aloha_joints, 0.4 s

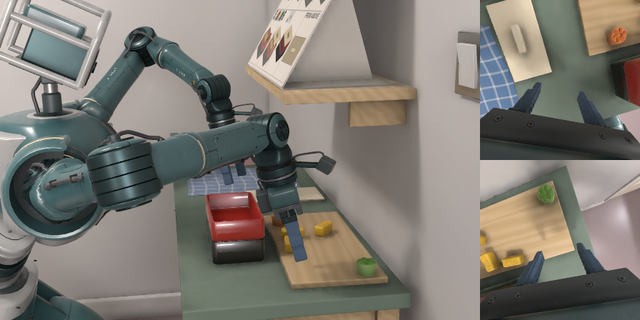R joints 131 63 -121 112 -83 81 54, 456 -313 869, 25 -4 -97, -17 -99 0, 64. L joints 141 33 -128 116 -61 60 33, 416 116 883, 19 -12 -98, -52 -85 0, 70. Torso joints 198. Base. Camera 193 -1305 1281, 16 96 -24, 99 -17 -2
[2.460, 0.581, -2.231, 2.023, -1.062, 1.048, 0.584, 0.64, 2.282, 1.101, -2.113, 1.949, -1.453, 1.410, 0.951, 0.58, 0.198, 0.000, 0.000, 0.000]

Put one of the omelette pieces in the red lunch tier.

[2.352, 0.627, -2.206, 1.952, -1.212, 1.107, 0.816, 0.57, 2.201, 0.908, -2.084, 1.827, -1.304, 1.417, 0.978, 0.58, 0.198, 0.000, 0.000, 0.000]
